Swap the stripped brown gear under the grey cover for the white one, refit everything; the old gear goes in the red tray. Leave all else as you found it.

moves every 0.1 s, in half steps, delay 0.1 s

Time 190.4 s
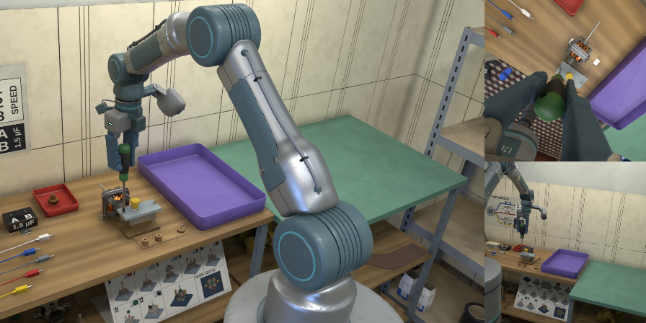C529 R456681559500600499556501583032e509572494

hold
hold
R499494496501498502500
R499486496501488502500
R495468496501464502500
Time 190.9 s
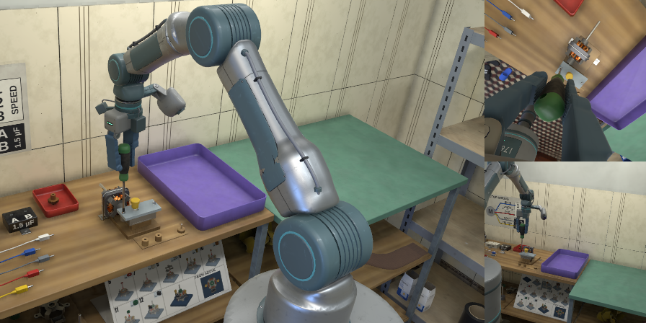C529 R456681559500600499556500583032e509572494

R493454497500436500500
R492450497500408500500
R494458496500392500500
R502470498500384502500
R508482498500382502500
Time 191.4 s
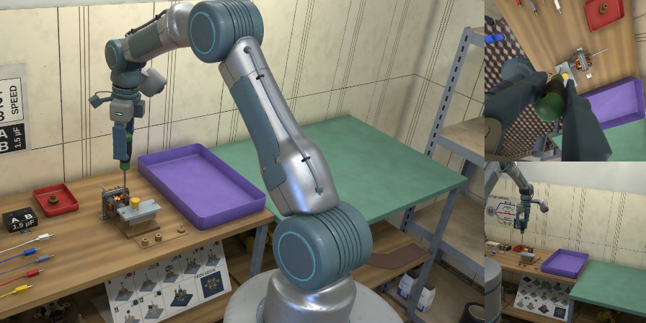C529 R454672558500600500497500600032e510569492

R515492500500382502500
R516496499500384500500
R516496500500384500500
R516494500498384501500
R518496500498382501500
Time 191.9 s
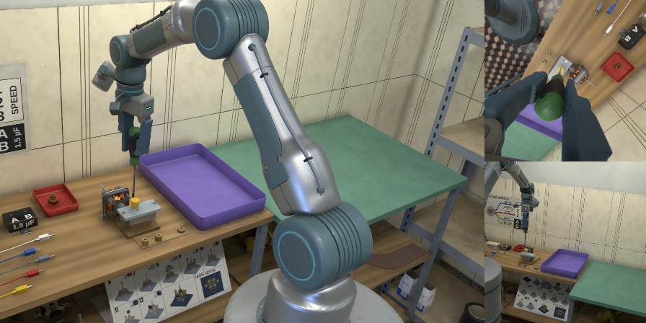C529 R457670559500600500412500547032e512567491

R518498499498382501500
R520498501500384500500
R522496503500384500500
R525496507498386499500
R529496511498386499500
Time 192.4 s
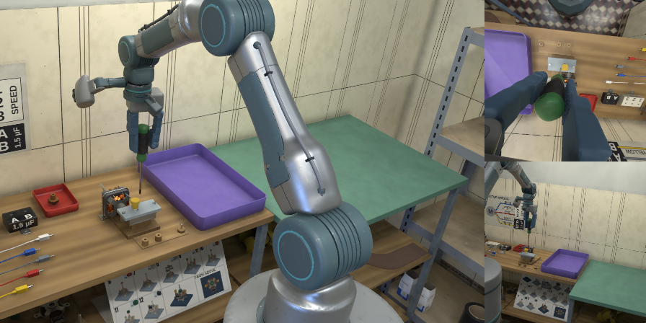C529 R462670560500600500415500447032e514565491

R531498513499386499500
R532496512500386500500
R531496511500386500500
R531496512500386500500
R530498514500386498500
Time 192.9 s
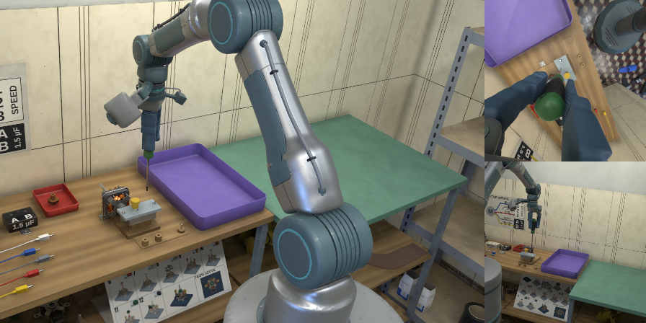C529 R470670564500600500500500400032e518565492

R528500514500386500500
R523506512498386499500
R519512511500386500500
R511520512500388500500
R506524510502396499500
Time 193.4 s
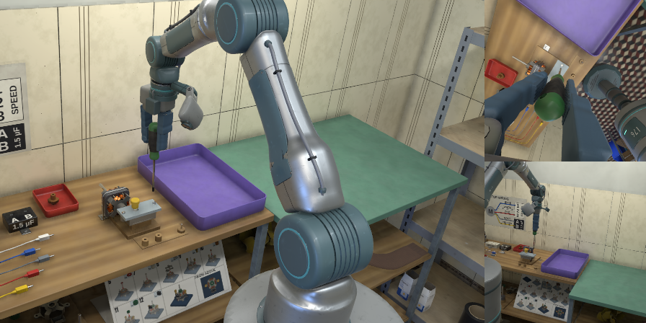C529 R476672568500600499586500448032e520566495

R502520506502418499500
R500512502502446500500
R500502500500472500500
hold
hold
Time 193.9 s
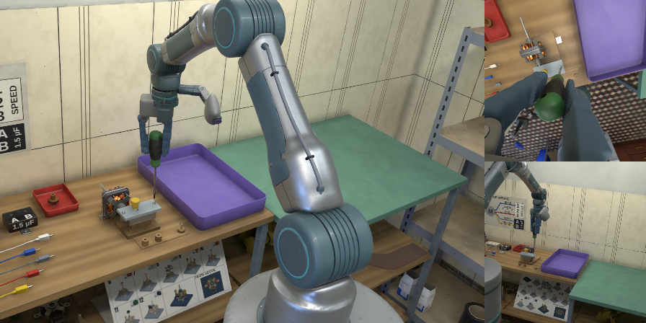C529 R477677570500600500600500509032e519568498

hold
R500504496500500502500
R500510496
R502512498
R500508498502498500500
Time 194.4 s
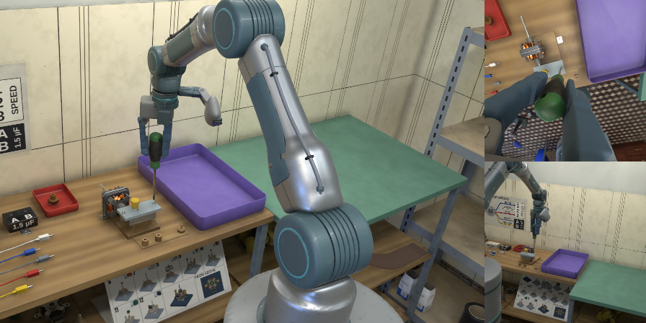C529 R476679570500600499600500510032e519569498

R500506496
R501506494500508500500
R503504490500550500500
R503502486500596500500
R499502482500620500500
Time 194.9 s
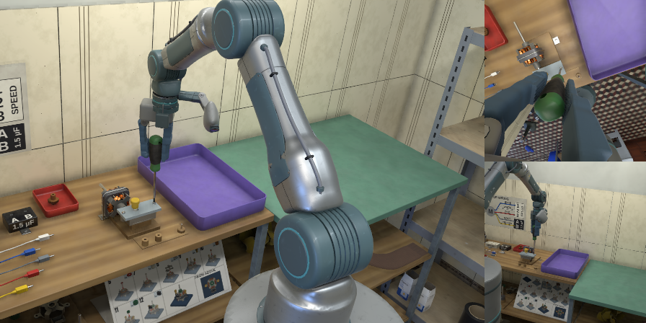C529 R477680569500600500599500488032e519569498

R497502480500626500500
R492504484500626500500
R492502486500618500500
R492500491499576502500
hold
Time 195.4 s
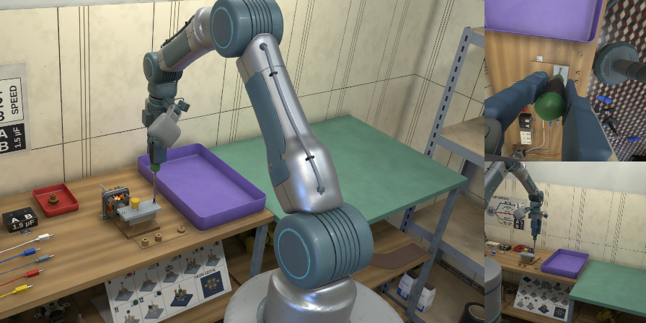C529 R475681566501600500538500407032e518568497

hold
R501500496
hold
R499502496500518500500
R494502492500564500500
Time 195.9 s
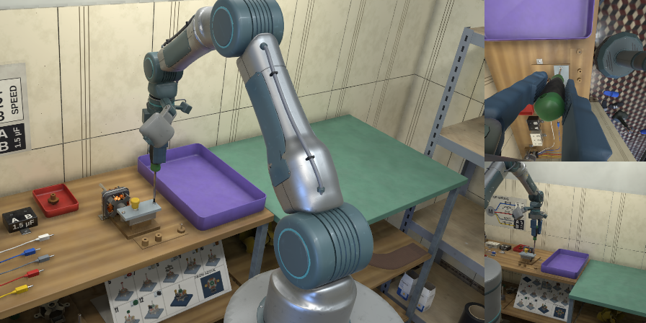C529 R475681566500600500532500405032e518568496

R490502491502604501500
R487502492502622500500
R486502497500624500500
R486502502500624500500
R487502505500626500500
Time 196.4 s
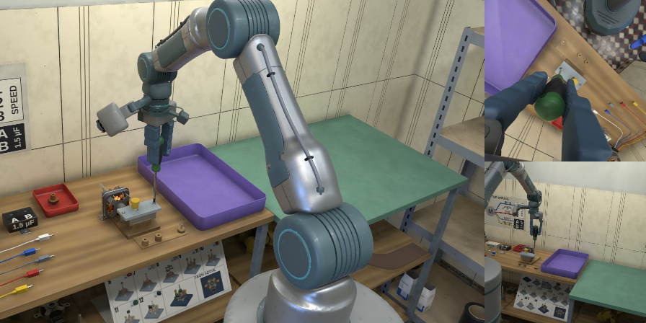C529 R472681565501600500442501419032e517568496

R488502508501626502500
R491502509502624501500
R495502511502624501500
R498502512502624500500
R500502514502626500500
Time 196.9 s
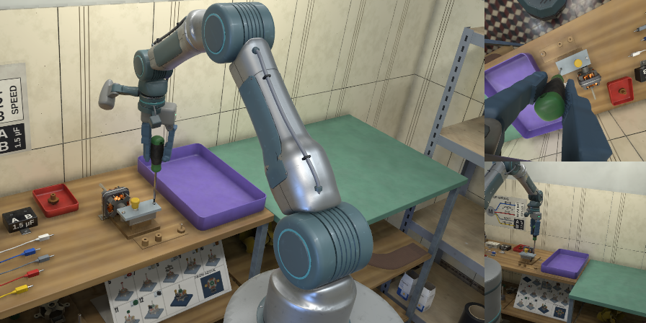C529 R469681568501600499401501516032e515571498

R505502513502626499500
R508502512502626499500
R512502508503624500500
R514502505503624500500
R513502501501606498500
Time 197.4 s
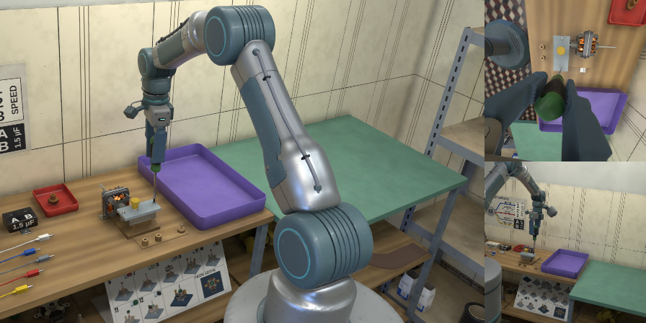C529 R471681572500600499471500596032e516573500

R508502500500562498500
hold
hold
hold
R502492496
R500486494500492500500
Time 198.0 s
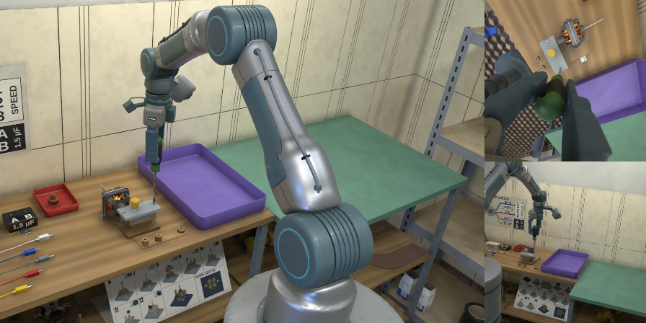C529 R472681573500600500509500600032e516573501

R493488493500450500500
R487498491500404500500
R487502487500380500500
R490500485499378502500
R494496481499378502500
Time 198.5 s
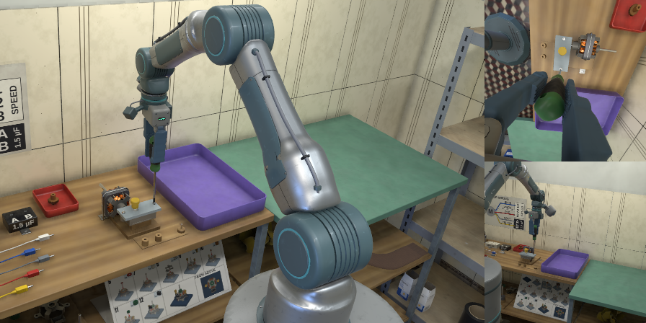C529 R470680571501600500445500584032e515573500

R498494480499376502500
R501494482498376501500
R505496482498376501500
R509498482498376500500
R512496482498376500500
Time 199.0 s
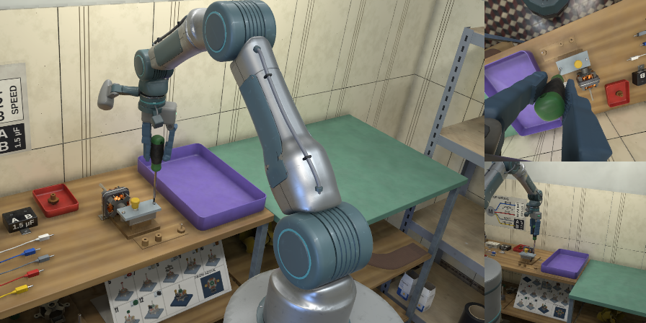C529 R470680567500600500401500488032e516570497

R514496487498376500500
R516496490497376501500
R518498494497376500500
R519496498498376501500
R518496500500376500500
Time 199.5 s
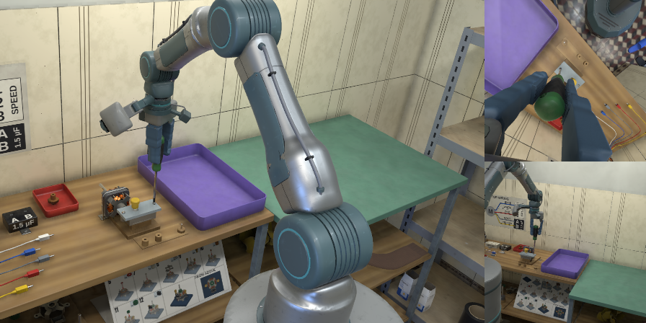C529 R473680565500600500467500406032e518568496

R515496505500376500500
R512496508500376500500
R510498510500376500500
R508498512500376500500
R506496512500376500500
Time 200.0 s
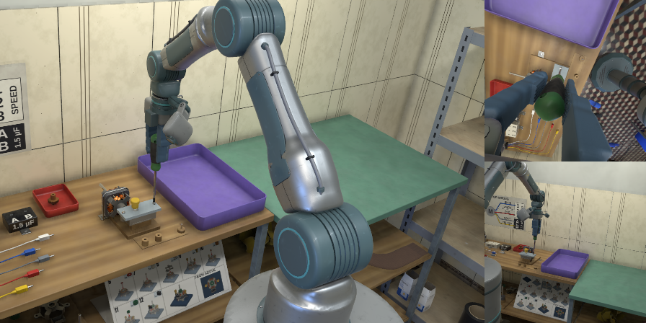C529 R477680567500600500570500428032e519568497

R500496513500376500500
R495498512503384501500
R496504507502424500500
R500506500502478500500
R503504490502544500500
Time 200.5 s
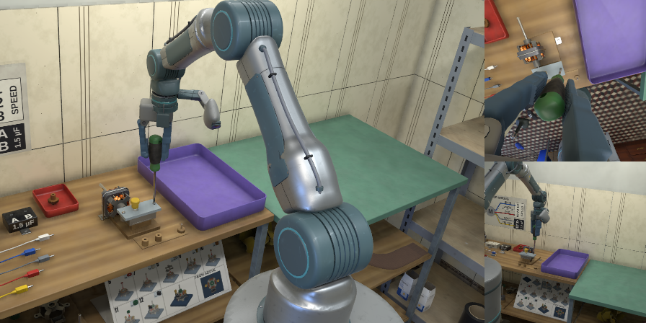C529 R476680571500600500600500509032e519570499

R505504484502596500500
R503502480502622500500
R499502480500626500500
R496502482500626500500
R493502482500626503500
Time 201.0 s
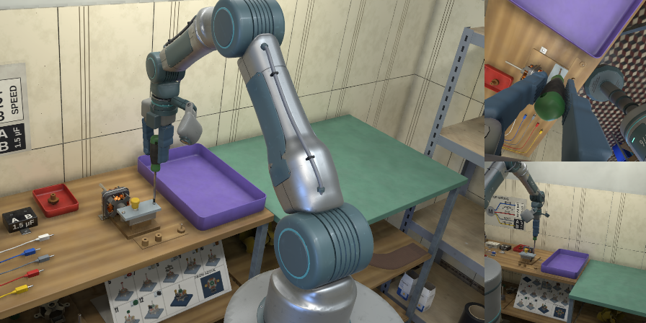C529 R477681567501600501571500429032e519568497

R490502484500626503500
R486502487502626501500
R483502492500626500500
R484502494502628502500
R485502499503628504500
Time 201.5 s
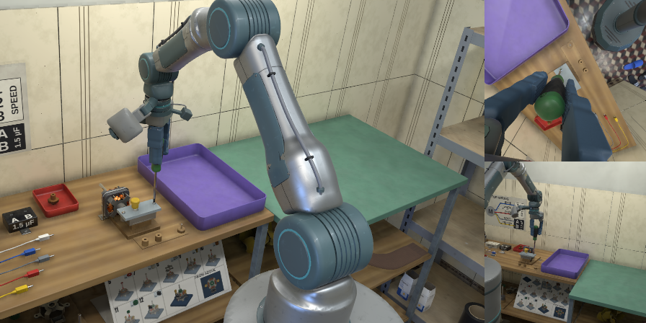C529 R473681565502600500468501405032e517568496

R486502502503626503500
R486502505501626502500
R488502508503626500500
R492502512504628502500
R494502513504628501500
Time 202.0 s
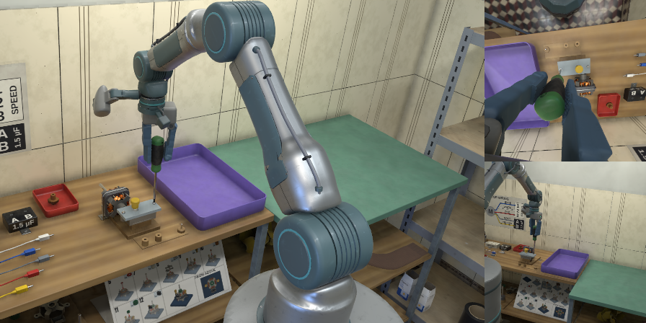C529 R470681567501600499401501487032e515571497

R499502514504626500500
R503502514504626499500
R507502512504626500500
R511502512503628500500
R513502509503628500500
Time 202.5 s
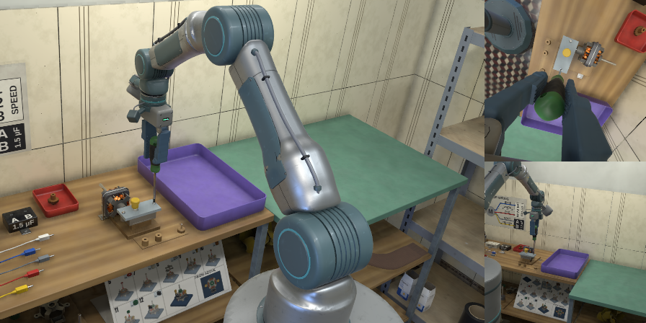C529 R470681571500600499445501583032e515573500

R515502506501618498500
R510502501502576499500
R506502496502532498500
hold
R502502496500502498500
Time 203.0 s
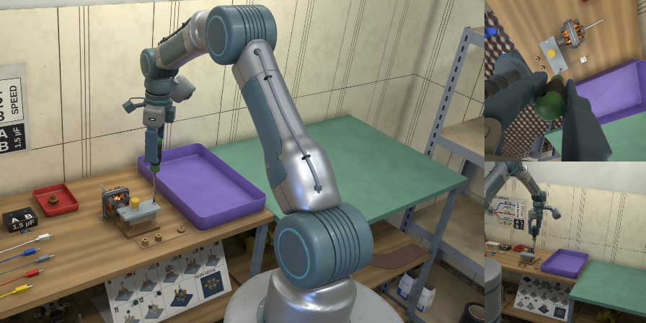C529 R472681572500600500509500600032e516573500

hold
hold
hold
R502492496
R498484496500492500500
R493488493500452500500
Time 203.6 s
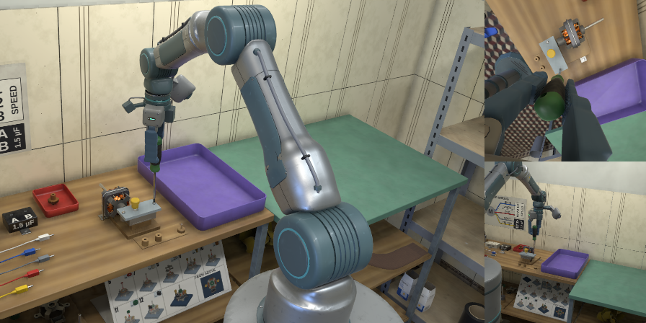C529 R472680573500600500509500600032e516573500

R489498489500406500500
R489502485500380500500
R490498483500376502500
R495496479499376502500
R500496479499376502500
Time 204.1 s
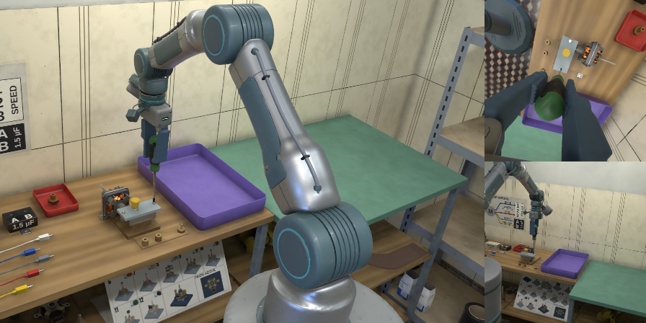C529 R469680570501600500428500570032e515572499

R503496480498376501500
R507496481498376501500
R511496483498376500500
R514496484498376500500
R515496487498376500500
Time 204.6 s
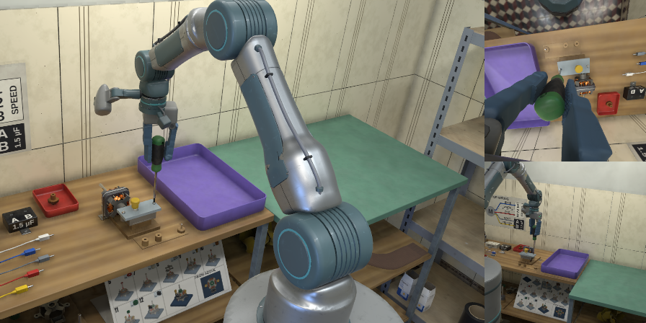C529 R470680566500600500406500467032e516569497

R516498490497376501500
R517498495497376500500
R520496499500376500500
R519496502500376500500
R516496507500376500500
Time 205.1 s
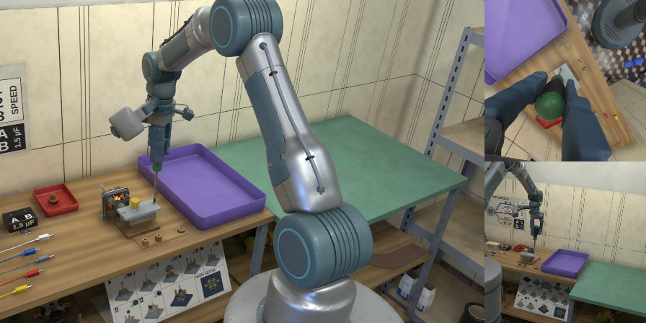C529 R475680565500600500488500401032e518567496

R512496510498376500500
R510498512500376500500
R507496514500376500500
R503496512501374498500
R497496513500374500500
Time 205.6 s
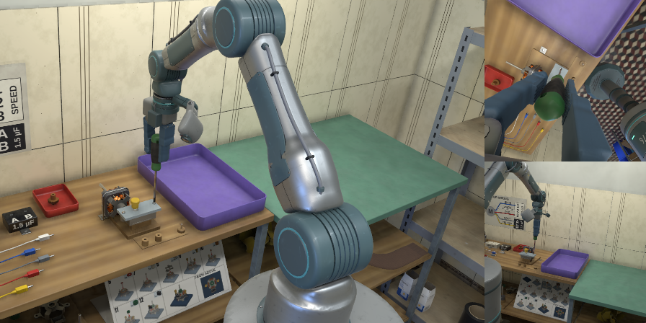C529 R477680569500600499584500445032e520568498

R493498513501384502500
R496504507502426501500
R500506500502478500500
R503504490502544500500
R505504484502596500500
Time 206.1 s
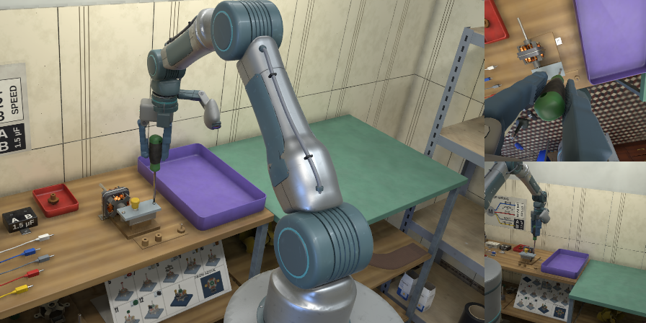C529 R476681571500600500600500505032e519570499

R505502480502622500500
R501502479500626500500
R497502479500626500500
R493502482498626501500
R491502483500626503500
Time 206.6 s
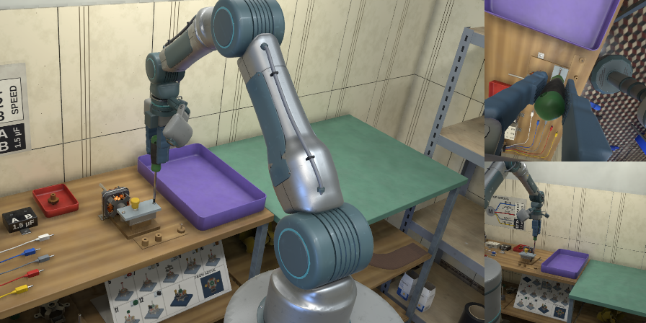C529 R477681567501600501553501415032e519568497

R487502485501626503500
R484502488501626502500
R482502494500626502500
R483502497500626502500
R483502501501626502500
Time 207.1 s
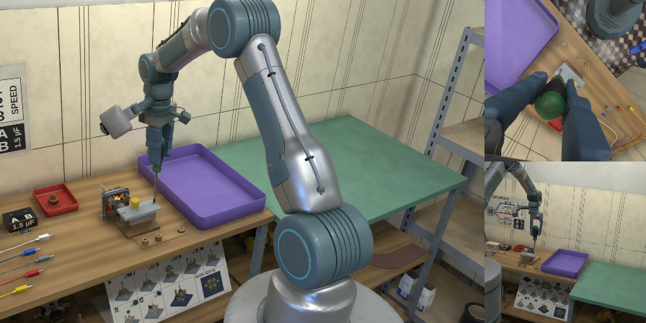C529 R473681565501600500447501415032e517568496

R485502504501626502500
R488500508503626503500
R490500511504626502500
R493500513504626501500
R498500514504626500500
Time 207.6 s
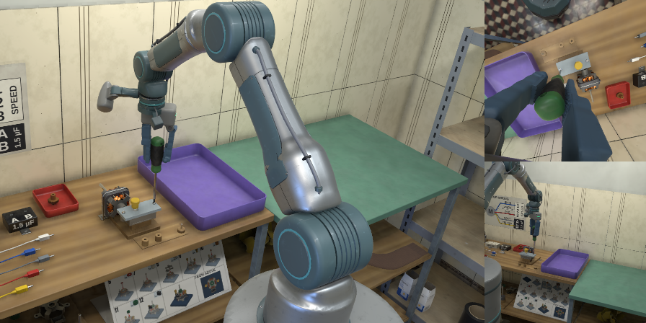C529 R469681567501600499401501510032e515571498

R501500514504626499500
R506500515503626501500
R510500513503626500500
R512500510503626500500
R512500507502618496500
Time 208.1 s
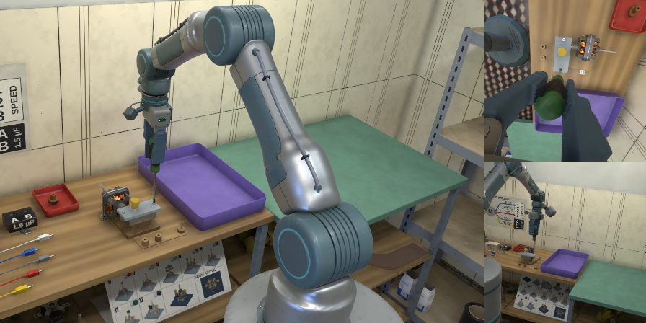C529 R470681571499600499465500594032e516573500

R510500503501578498500
hold
hold
hold
R500492496
R499486494502492498500
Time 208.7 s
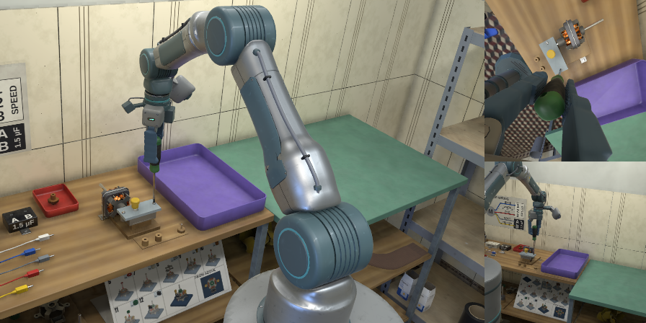C529 R471681573500600500509500600032e516573501

R493490491502450500500
R489498487500404500500
R489502484498380500500
R492500483498376501500
R497496480499376502500
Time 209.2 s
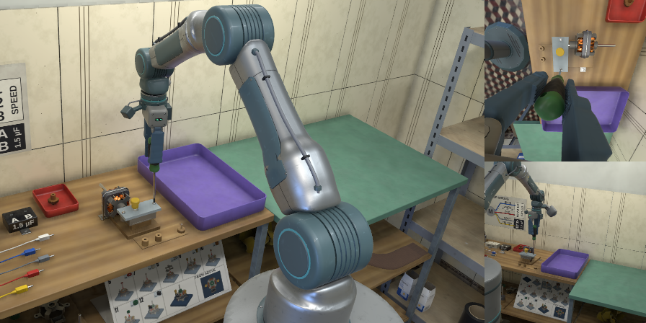C529 R469681571501600500455500589032e515573499

R501494480499376502500
R504496479498376501500
R509498481498376501500
R513496483498376500500
R514496486498376502500
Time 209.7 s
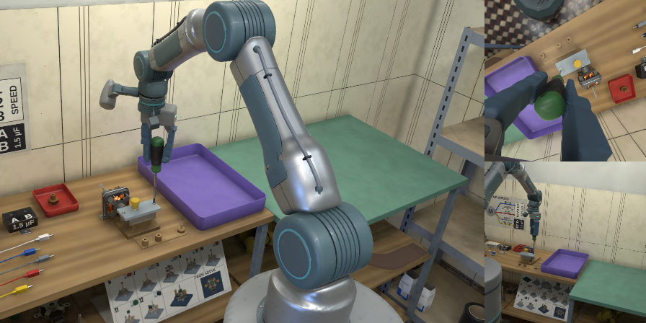C529 R470681566500600500400500499032e516570497

R517496490498376501500
R517498493498376499500
R518496497498376499500
R517496499499376498500
R518496505498376501500
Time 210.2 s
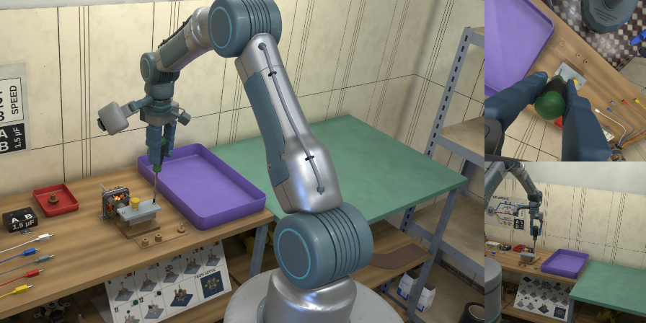C529 R474681565500600500457500410032e518568496

R516496507500376500500
R512498510500376500500
R508498512500376500500
R504498515500376500500
R502498514500376500500
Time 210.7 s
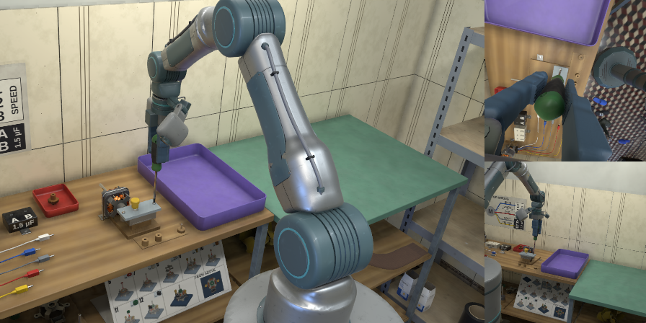C529 R477681568500600500562500421032e519568497

R497496513500376500500
R494498510500384500500
R495502505502424500500
R498506498502478500500
R505504490502544500500
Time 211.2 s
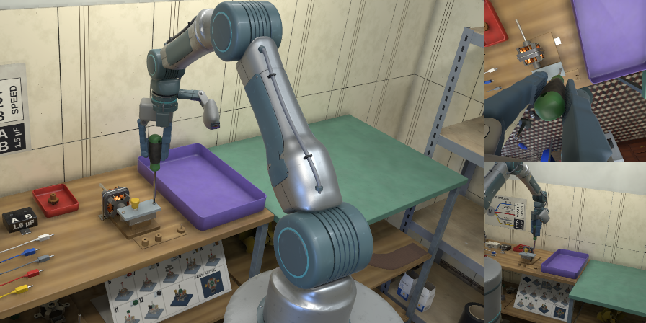C529 R476681571500600499600500508032e519571500

R507504484500596500500
R507504482500622500500
R504504481500626500500
R499504480499626498500
R494504479500626500500
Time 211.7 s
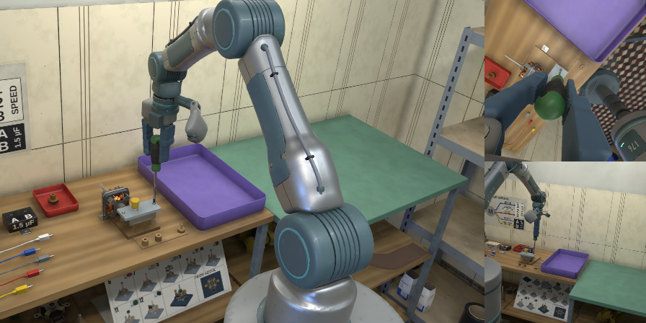C529 R477681569500600500578500438032e519569498

R492504481500626500500
R488504483500628500500
R486504488500628500500
R484504490500626500500
R485504495502626502500
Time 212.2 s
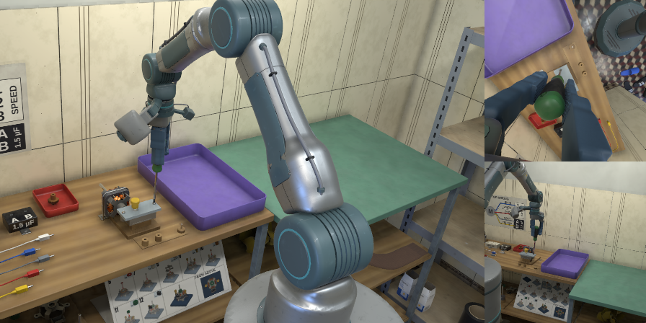C529 R474681565501600500478501402032e518568496

R484504499503626501500
R485504504501628502500
R486504507502628501500
R490502511504626502500
R493502511504626501500
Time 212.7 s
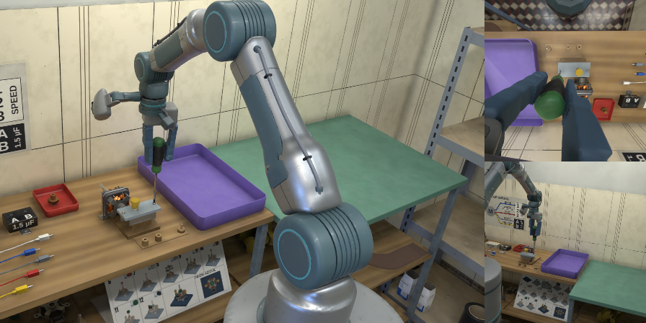C529 R470681566501600499403501477032e515570497

R496502514504628500500
R499502515502628500500
R505502515502626499500
R508502514503626498500
R512502511503628497500
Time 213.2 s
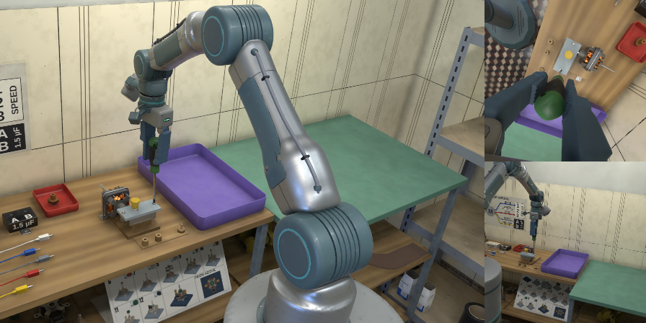C529 R469681570500600499436501577032e515573500

R514502508502620496500
R512502501502578499500
hold
R504502496500506498500
hold
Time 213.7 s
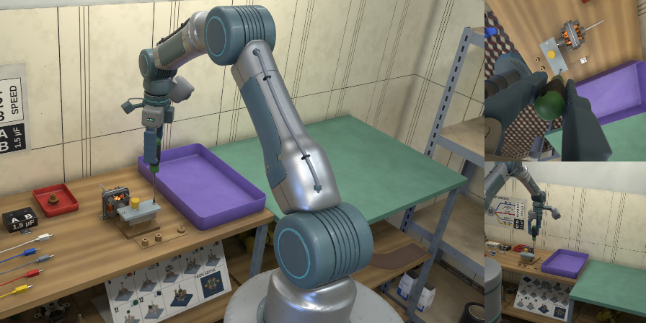C529 R471681572500600500509500600032e516573500

hold
R502492496
R500486494500494500500
R493488491500452500500
R489498487500406500500
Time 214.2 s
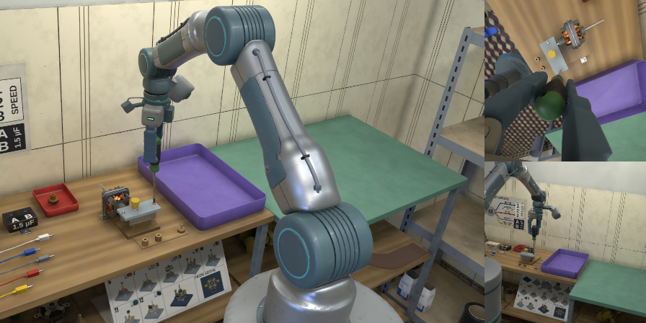C529 R471680572500600499508501600032e516573500

R489502483500380500500
R494500482499376502500
R499496479498376504500
R502494479497376503500
R505496481498376501500
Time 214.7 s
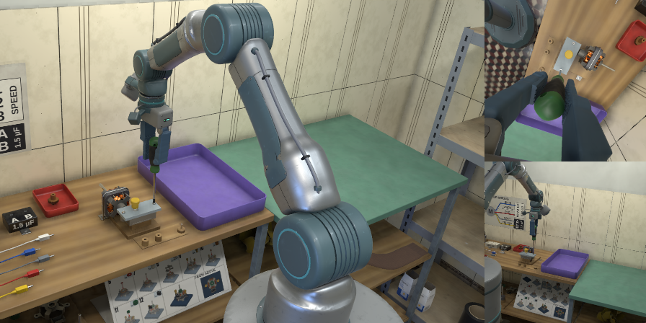C529 R469681569500600500421500562032e515572498

R509498481498376501500
R513498483498376500500
R514496486498376500500
R517496490496376499500
R519496494497376501500
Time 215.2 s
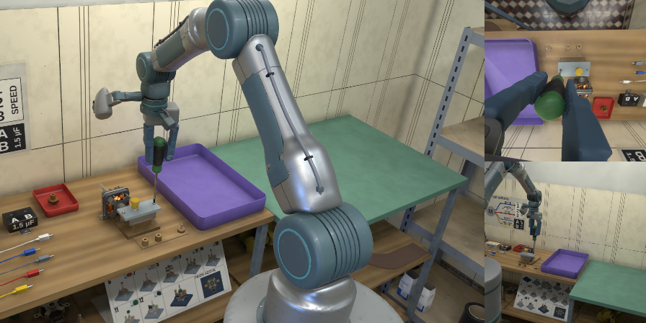C529 R471681565500600501410500456032e517568496

R520496498497376500500
R518496501498376501500
R516498505500376500500
R515498509500376500500
R510498512500374500500
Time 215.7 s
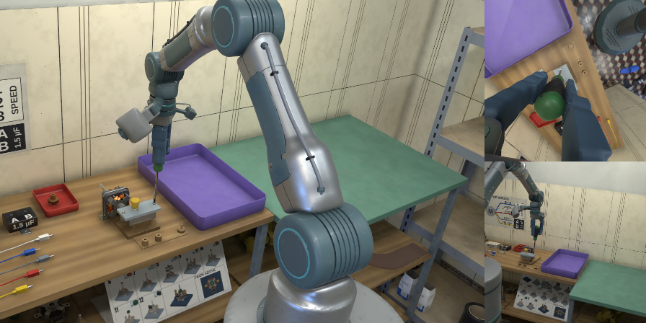C529 R476681565499600499499499400032e519567496

R507498514500374500500
R504496515500376500500
R502496514503376500500
R496496514503376500500
R492498511502384499500
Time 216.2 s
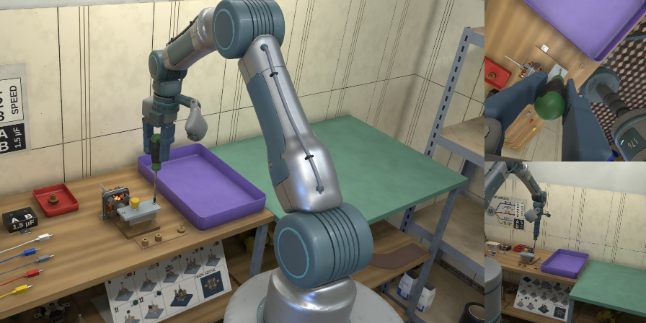C529 R477681570500600499590500455032e519569499

R493502506500426500500
R498506498500478500500
R507504492502544500500
R509504487502594500500
R507502482502622500500
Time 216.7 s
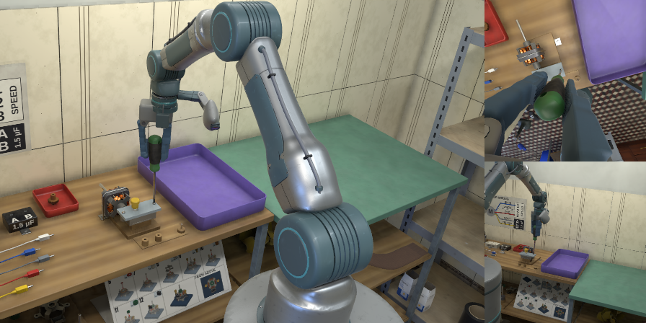C529 R476681571500600500600500497032e519571500

R503502479500626500500
R499502479500626500500
R495502478500626500500
R492502481500628500500
R488502483499628502500
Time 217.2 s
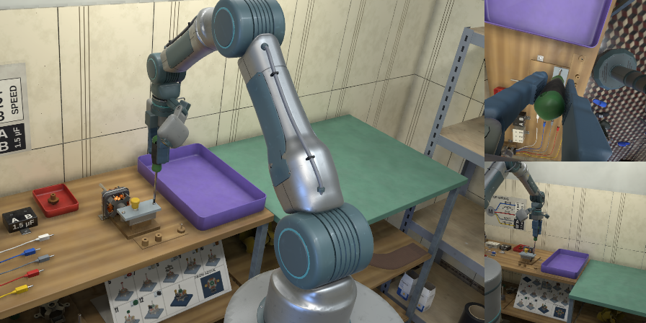C529 R477681567500600501544501410032e519568497

R487502487500626502500
R484502490500626502500
R482502494502626502500
R483502497501626502500
R484502502501626502500
